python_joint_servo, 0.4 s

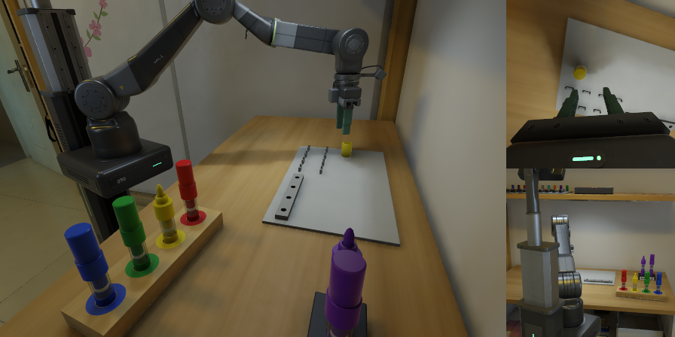R joints -36 65 36 0 79 -1, 679 368 112, 1 0 -100, 60 -80 1, 47. Torso joints 404. Base. Camera 934 -409 370, -55 71 -44, 81 59 -5
arm.servo_j([-0.628, 1.132, 0.625, -0.007, 1.375, -0.011])
arm.gripper.move(0.047)
torso.move(0.404)
base.move(0.000, 0.000, 0.000)

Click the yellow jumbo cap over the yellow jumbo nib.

arm.servo_j([-0.656, 1.243, 0.471, 0.001, 1.422, 0.015])
